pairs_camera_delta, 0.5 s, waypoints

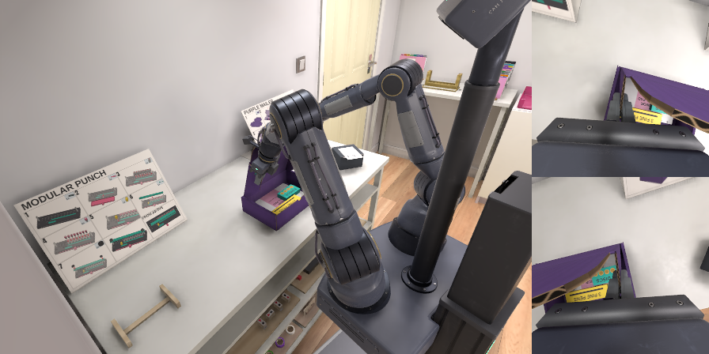R 138 -86 1235, -22 63 74, 79 -33 52, 2. L -26 13 1095, -25 64 72, 56 -51 65, 2. Base. Camera 1594, -6 -84 -54

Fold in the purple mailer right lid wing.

R: position x=+27 y=+36 z=+2 rotation rx=+13.9 ry=-10.1 rz=+7.9 grip=-2 | L: position x=+22 y=+40 z=-3 rotation rx=+11.6 ry=-5.8 rz=+14.4 grip=-1 | base forward=+0 left=+0 turn_left=+0.0
